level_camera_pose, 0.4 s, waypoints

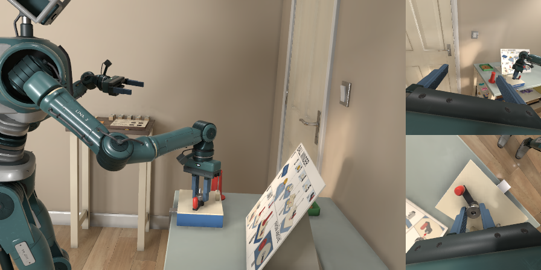R 19 488 1364, 0 100 0, -83 0 56, 29. L -268 217 1869, 96 7 -28, -28 17 -94, 110. Base. Camera 1363, 1 21 98, 100 -5 0
R505622591500600500417500556029 L433554717596507472472517406110 B500500500

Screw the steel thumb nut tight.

R505622591500600500417500556044
